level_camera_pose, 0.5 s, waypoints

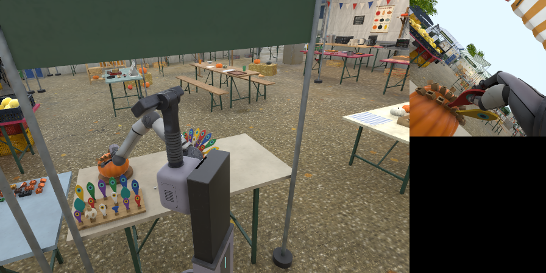R -593 688 1259, -38 68 63, -27 -73 63, 0, tips 13 33 104, 21 43 106, 7 45 105, -8 36 47. Base. Camera 936, -2 43 90, 100 5 0
R352672565462568563473427563000t500500500i500500500m500500500r500500500 B500500500

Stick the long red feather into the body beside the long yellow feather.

R351674567462568563473427563001t506532483i493481490m497486491
